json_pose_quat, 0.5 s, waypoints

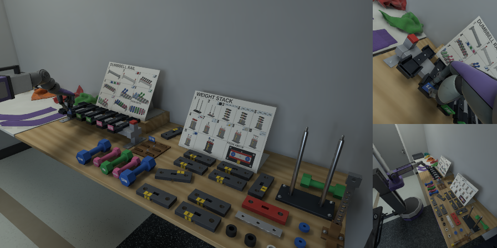R 713 163 131, 1 -10 -99, 100 0 1, 0, tips 15 40 122, 23 56 121, 6 54 123, -8 28 64, -17 31 57. Base. Camera -129 -1003 630, 81 41 -41, 46 -89 2
{"arm": {"position": [0.713, 0.163, 0.131], "rotation": [0.040, 0.708, 0.705, -0.032], "gripper": 0.000, "thumb": [0.015, 0.040, 0.122], "index": [0.023, 0.056, 0.121], "middle": [0.006, 0.054, 0.123], "ring": [-0.008, 0.028, 0.064], "little": [-0.017, 0.031, 0.057]}, "base": [0.000, 0.000, 0.000]}

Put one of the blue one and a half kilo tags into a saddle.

{"arm": {"position": [0.714, 0.164, 0.125], "rotation": [0.026, 0.708, 0.705, -0.022], "thumb": [0.015, 0.051, 0.118], "index": [0.023, 0.051, 0.120], "middle": [0.006, 0.048, 0.120], "ring": [-0.008, 0.028, 0.062], "little": [-0.016, 0.031, 0.057]}}
